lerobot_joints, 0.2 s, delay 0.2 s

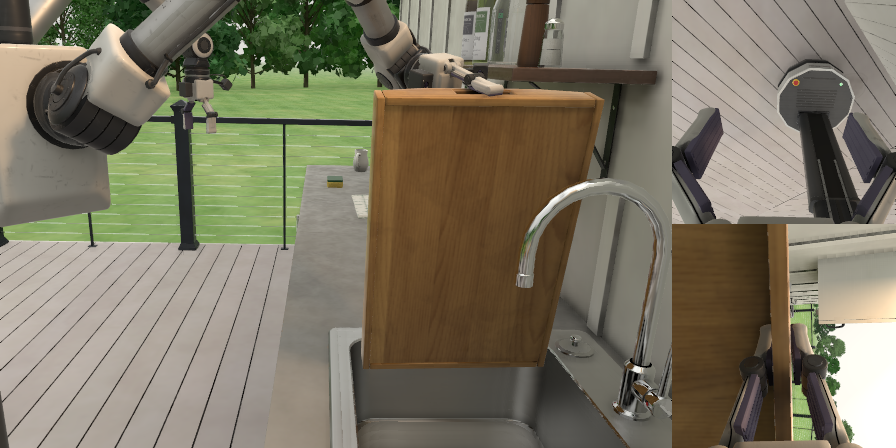R joints 150 35 103 -106 -103 50, 448 -654 1370, -28 -94 -18, -14 -14 98, 11. L joints 146 0 98 0 -47 0, 564 246 1226, 0 0 -100, 0 -100 0, 96. Torso joints 831. Camera -278 -1055 1415, 70 66 -28, 69 -72 2
{"right_j1.pos": 150.4, "right_j2.pos": 35.5, "right_j3.pos": 102.5, "right_j4.pos": -106.0, "right_j5.pos": -103.0, "right_j6.pos": 50.2, "right_grip.pos": 11, "left_j1.pos": 145.5, "left_j2.pos": 0.3, "left_j3.pos": 98.2, "left_j4.pos": -0.2, "left_j5.pos": -47.2, "left_j6.pos": 0.0, "left_grip.pos": 100, "t1.pos": 830.6}

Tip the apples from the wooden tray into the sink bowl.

{"right_j1.pos": 140.9, "right_j2.pos": 35.3, "right_j3.pos": 100.4, "right_j4.pos": -109.5, "right_j5.pos": -103.8, "right_j6.pos": 53.4, "right_grip.pos": 0, "left_j1.pos": 145.6, "left_j2.pos": 0.4, "left_j3.pos": 98.5, "left_j4.pos": -0.4, "left_j5.pos": -47.0, "left_j6.pos": 0.0, "left_grip.pos": 100, "t1.pos": 831.1}
